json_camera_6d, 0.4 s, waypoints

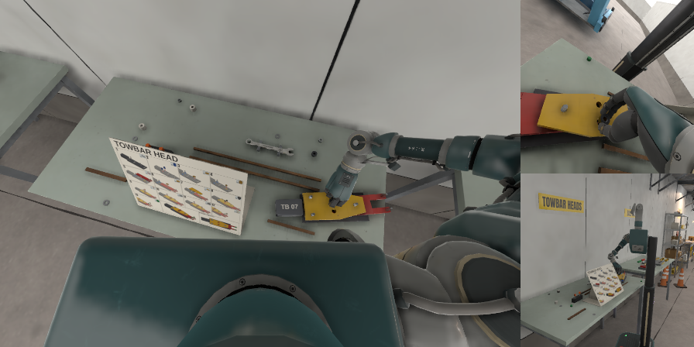R 268 85 669, 0 42 91, -42 83 -38, 14, tips 15 33 124, 24 62 126, 6 62 125, -10 43 55, -22 42 50. Base. Head 1 69. Camera 730, 0 -36 -93
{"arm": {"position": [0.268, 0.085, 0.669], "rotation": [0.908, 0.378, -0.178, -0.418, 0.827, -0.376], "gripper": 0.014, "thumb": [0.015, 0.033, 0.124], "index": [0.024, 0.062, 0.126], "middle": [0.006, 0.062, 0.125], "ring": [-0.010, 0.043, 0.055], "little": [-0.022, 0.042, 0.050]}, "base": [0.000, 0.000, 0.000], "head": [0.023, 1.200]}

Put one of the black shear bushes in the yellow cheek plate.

{"arm": {"position": [0.268, 0.088, 0.673], "rotation": [0.909, 0.377, -0.178, -0.417, 0.827, -0.378], "gripper": 0.000, "thumb": [0.017, 0.050, 0.118], "index": [0.022, 0.051, 0.122], "middle": [0.006, 0.054, 0.122], "ring": [-0.010, 0.044, 0.055], "little": [-0.022, 0.042, 0.050]}, "base": [0.000, 0.000, 0.000], "head": [0.021, 1.199]}
